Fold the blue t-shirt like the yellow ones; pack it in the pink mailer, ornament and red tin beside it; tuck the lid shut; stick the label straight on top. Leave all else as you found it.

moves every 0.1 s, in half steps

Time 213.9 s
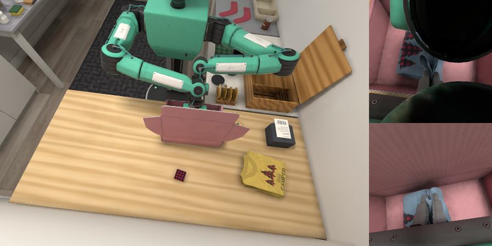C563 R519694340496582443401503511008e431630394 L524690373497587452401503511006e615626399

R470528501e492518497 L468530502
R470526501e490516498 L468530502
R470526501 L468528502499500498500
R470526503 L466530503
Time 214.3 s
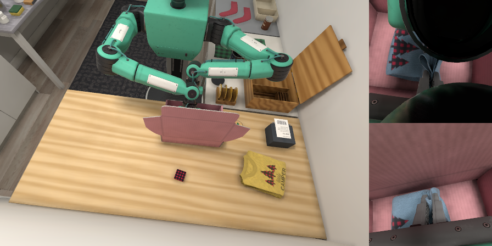C563 R513699339496582443401503511008e426632394 L518697373498587451401504511006e607629393

R470526501 L466528503
R471524500 L466528503
R472524502 L465528501
R470522501 L466528503
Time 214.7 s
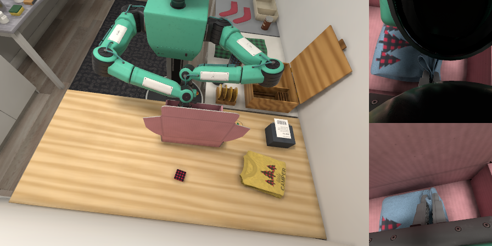C563 R507705339496582443401503511008e421634394 L511703373498587451401504511006e599632388

R470520501 L465526501
R472516502 L466520503
R475512503 L470516503e487512491
R481508502 L478510504e491506495
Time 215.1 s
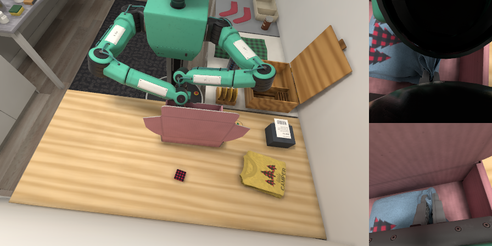C563 R502709339496582443401503511008e416636394 L504708372498587451401504511006e591635384

R486506504 L484506503
L490504502
R496500502
hold
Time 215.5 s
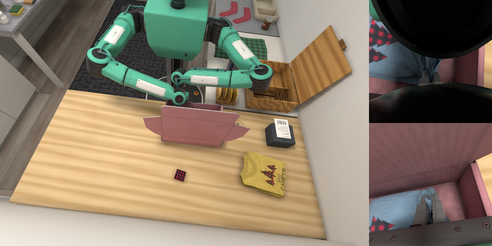C563 R500709339496582443401503511008e414637395 L502709373498587451401504511006e589636384

hold
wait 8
R495502503 L495502503
R491504504500500500512 L490504502500500500513
R488506503 L488504503
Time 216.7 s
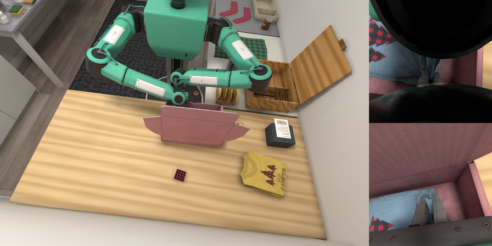C563 R499710339496582443401503511019e414637395 L501709373498587451401504511018e588636383

R486504502499500498512 L488502503500500500513
R482500504 L488500503
R478498506 L485498505
R477494506e498496501 L483494506
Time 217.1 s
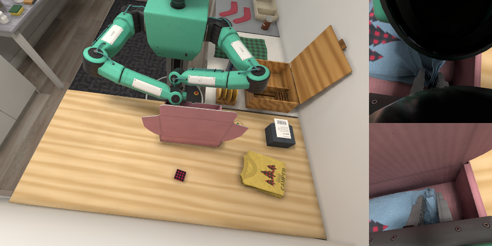C563 R496710340497582443401504511022e410637395 L498709373498587451401504511022e585636383

R475490507 L484490508
R476484509 L486484509
R480480514500500500500 L490480511
R485472516 L493474514
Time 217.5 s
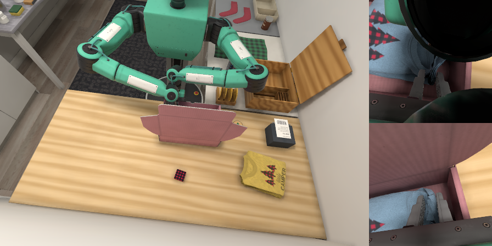C563 R491706341496582443401504511022e406633397 L496705374498587451401504511022e583634382

R492472517 L494470516
R497482512 L496480511
hold
hold
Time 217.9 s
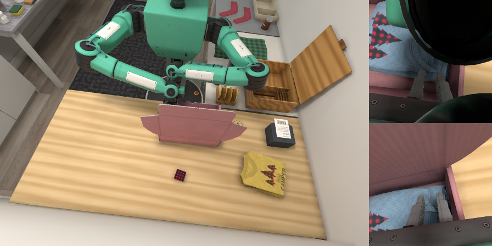C563 R491703343496582443401504511022e404631398 L496702376498587451401504511022e582632382

R498500501
hold
hold
L498502505
hold
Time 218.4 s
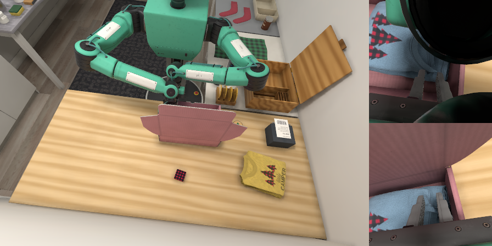C563 R491702343496582443401504511022e404631398 L496702376498587451401504511022e582632382

hold
hold
R499490507500500500503 L499490507500500500503
R498478514500500500508 L501480513501500502509e521490508
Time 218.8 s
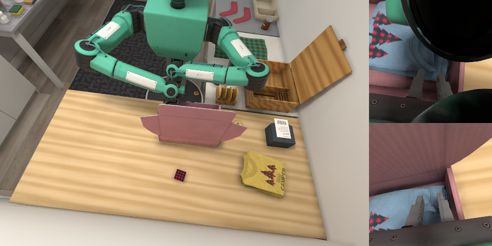C563 R491701344496582443401504511030e404631398 L496701377498587452401504511030e582632382

R496464520503500501500 L507468519503500501500
R495456522504500500509 L512458521505500502509
R490450527508498498500 L521448517510500502500
R482446528508498498507 L530440513512500501507
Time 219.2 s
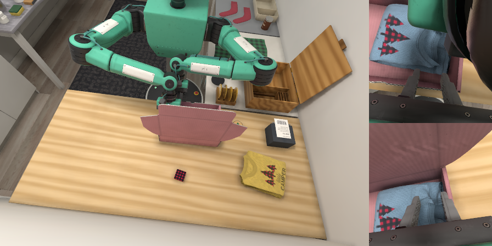C563 R489691349497584446401504511046e401626400 L500691380496590456401501511046e588627385

R471450527511496499500 L541442508515500500500
R463460526513494499507 L549450506517500499507
R455464523513492499500e465490519 L556456503520500500500
R450468521513490500509e464490521 L560460501522500499509e580500545
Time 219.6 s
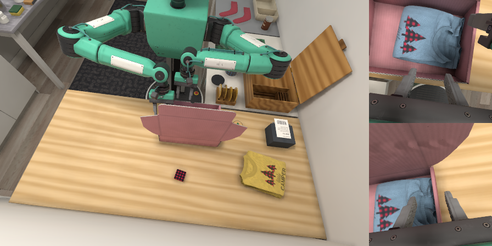C563 R481682354500589454400503506061e392621405 L512680381496595469401500512062e602623392

R446468521515486500500e460496523 L564464499523498498500
R440472519517484499507 L564468495524498495507
R435476517518480501500 L564474490524500495500
R435480517518476501505 L560478486523500498505
